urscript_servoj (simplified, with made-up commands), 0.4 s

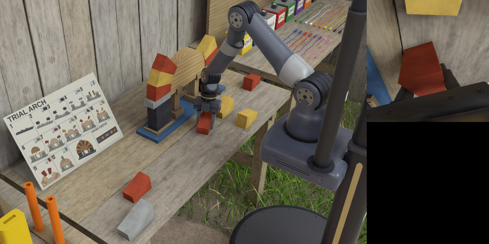R joints 7 65 85 22 39 -134, 499 0 19, -8 25 -97, -95 -31 0, 50. Torso joints 528. Base. Camera -348 1350 1197, 47 -66 -59, -81 -59 1
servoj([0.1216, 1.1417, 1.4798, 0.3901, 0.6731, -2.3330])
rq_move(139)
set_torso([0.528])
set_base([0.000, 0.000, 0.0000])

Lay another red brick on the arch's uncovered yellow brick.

servoj([0.1210, 0.9987, 1.5337, 0.3186, 0.7314, -2.2404])
rq_move(160)
